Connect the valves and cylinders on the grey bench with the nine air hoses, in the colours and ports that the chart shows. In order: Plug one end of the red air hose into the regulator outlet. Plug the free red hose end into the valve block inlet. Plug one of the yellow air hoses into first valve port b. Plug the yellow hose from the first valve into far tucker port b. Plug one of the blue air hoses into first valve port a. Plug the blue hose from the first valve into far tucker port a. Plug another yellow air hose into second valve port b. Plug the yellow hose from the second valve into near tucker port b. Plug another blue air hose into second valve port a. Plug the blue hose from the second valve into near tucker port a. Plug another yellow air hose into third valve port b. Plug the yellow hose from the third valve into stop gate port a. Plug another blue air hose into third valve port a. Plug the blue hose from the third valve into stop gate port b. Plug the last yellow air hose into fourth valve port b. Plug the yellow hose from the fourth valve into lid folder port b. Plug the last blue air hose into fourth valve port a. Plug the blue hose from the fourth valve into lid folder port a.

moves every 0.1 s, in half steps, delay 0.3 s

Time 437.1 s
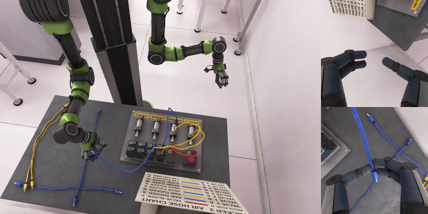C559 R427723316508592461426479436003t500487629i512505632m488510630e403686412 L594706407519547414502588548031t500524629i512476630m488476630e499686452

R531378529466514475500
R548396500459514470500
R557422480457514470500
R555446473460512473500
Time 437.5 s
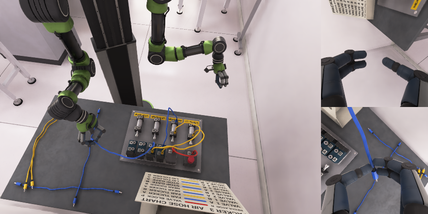C559 R429702325512584447420477444003t500487629i512505632m488510630e402685424 L594706407519547414502588548031t500524629i512476630m488476630e499686452

R536468480472508481500
hold
R505494497
hold
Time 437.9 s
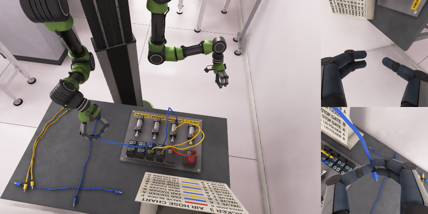C559 R438689322519568429413479456003t500487629i512505632m488510630e399683431 L594706407519547414502588548031t500524629i512476630m488476630e499686452

hold
hold
B499502500
B497509500
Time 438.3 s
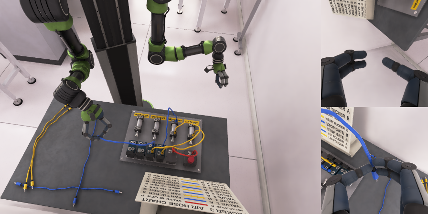C559 R439688321521564426412480458003t500487629i512505632m488510630e399683432 L594706407519547414502588548031t500524629i512476630m488476630e499686452

B494519500
B491529500
B488538500
B486546501
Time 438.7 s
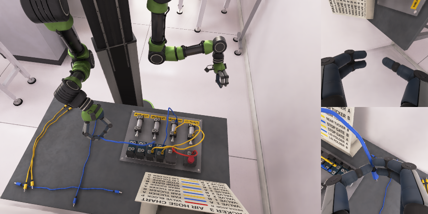C559 R441688322521565427412480457003t500487629i512505632m488510630e402683435 L595706409519547414503587549031t500524629i512476630m488476630e502686454

B484553501
B482559501
B480563500
B479566500
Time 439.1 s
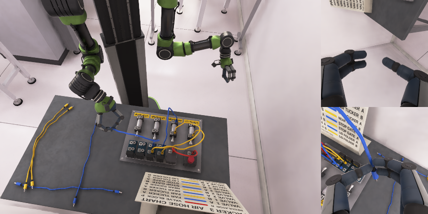C559 R456688335521564426412480457003t500487629i512505632m488510630e416683447 L611706422519547414502588548031t500524629i512476630m488476630e517686466

B479567500
Rm500497499 B479567501
Rt500504498i500496497 B480565501
Ri500495497 B481561501
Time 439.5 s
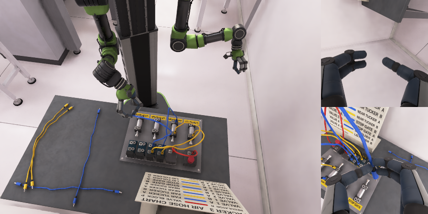C559 R477688353521564426412480457003t500487629i512505632m488510630e437683465 L632706440519547414502588548031t500524629i512476630m488476630e538686485

Rt500505497m500496498 B483556500
Rt500506497i500494496 B484550500
B487542500
Rt500506497m500495498 B489533500
